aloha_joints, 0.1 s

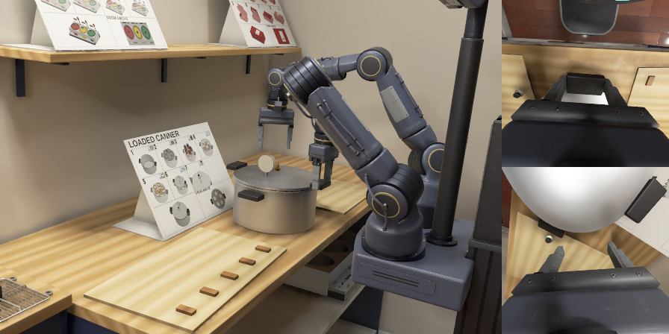R joints -33 44 -37 67 5 77 60, 563 -152 214, 0 -1 -100, 84 54 0, 84. L joints -5 42 53 109 -46 71 78, 333 -19 157, -1 0 -100, 4 100 0, 70. Torso joints 538. Base. Camera -241 1505 613, 46 -85 -25, -87 -49 7
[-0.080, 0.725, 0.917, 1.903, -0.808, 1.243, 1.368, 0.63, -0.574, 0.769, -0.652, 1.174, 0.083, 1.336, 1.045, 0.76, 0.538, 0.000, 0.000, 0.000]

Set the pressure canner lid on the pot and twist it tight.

[-0.080, 0.725, 0.918, 1.900, -0.809, 1.242, 1.367, 0.49, -0.573, 0.769, -0.652, 1.173, 0.083, 1.337, 1.045, 0.76, 0.538, 0.000, 0.000, 0.000]
